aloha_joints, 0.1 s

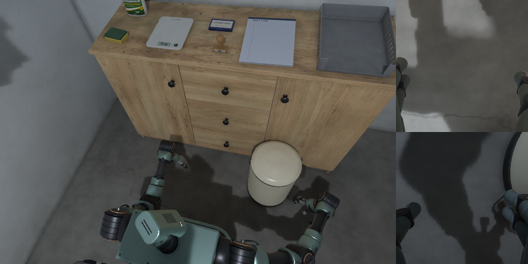R joints 16 46 62 57 -92 -65, 443 -532 108, -2 25 -97, 71 68 16, 104, tips 0 -61 146, 12 60 147, -12 60 147. L joints 25 0 81 0 -106 90, 544 238 135, 0 0 -100, 0 -100 0, 126, tips 0 75 145, 12 -74 147, -12 -74 147. Torso joints 40. Camera -44 -228 1568, 50 23 -84, 26 -96 -10
[0.434, 0.000, 1.420, -0.002, -1.853, 1.572, 1.00, 0.000, 0.075, 0.145, 0.012, -0.074, 0.147, -0.012, -0.074, 0.147, 0.271, 0.797, 1.089, 0.995, -1.599, -1.127, 0.82, 0.000, -0.061, 0.146, 0.012, 0.060, 0.147, -0.012, 0.060, 0.147, 0.040]

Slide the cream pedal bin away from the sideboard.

[0.433, 0.000, 1.420, 0.000, -1.853, 1.572, 1.00, 0.000, 0.075, 0.145, 0.012, -0.074, 0.147, -0.012, -0.074, 0.147, 0.415, 0.767, 0.881, 1.003, -1.579, -1.131, 0.88, 0.000, -0.065, 0.146, 0.012, 0.064, 0.146, -0.012, 0.064, 0.146, 0.040]
